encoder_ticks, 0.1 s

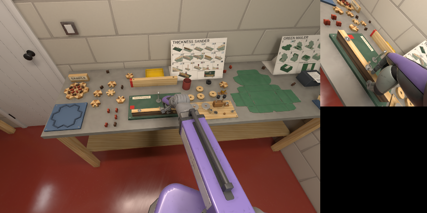R joints -30 82 16 11 -46 -19, 546 338 91, 1 0 -100, 71 70 0, 8, tips 15 27 122, 16 63 122, 7 37 86, -9 32 78, -18 32 70. Torso joints 697. Base. Camera 27 195 829, 57 20 -80, 33 -94 0
1702,2986,16,2177,1519,1828,8,15,27,122,16,63,122,7,37,86,-9,32,78,-18,32,70,697,0,0,2048

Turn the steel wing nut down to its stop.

1679,2984,11,2112,1532,1936,9,15,27,122,16,65,122,7,37,86,-8,31,78,-18,32,71,697,0,0,2048
